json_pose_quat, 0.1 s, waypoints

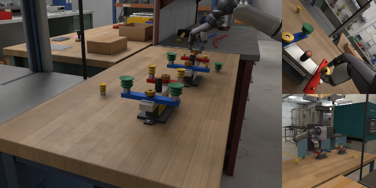R 404 -424 989, 0 0 -100, 99 -16 0, 11, tips 12 23 104, 12 56 105, 5 38 53, -8 36 47. Base. Camera 333 636 1204, 25 -90 -37, -96 -28 2
{"arm": {"position": [0.404, -0.424, 0.989], "rotation": [0.001, -0.760, -0.650, -0.001], "gripper": 0.011, "thumb": [0.012, 0.023, 0.104], "index": [0.012, 0.056, 0.105], "middle": [0.005, 0.038, 0.053], "ring": [-0.008, 0.036, 0.047]}, "base": [0.000, 0.000, 0.000]}

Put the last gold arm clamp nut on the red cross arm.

{"arm": {"position": [0.404, -0.424, 0.981], "gripper": 0.000, "thumb": [0.014, 0.037, 0.100], "index": [0.015, 0.041, 0.100]}}
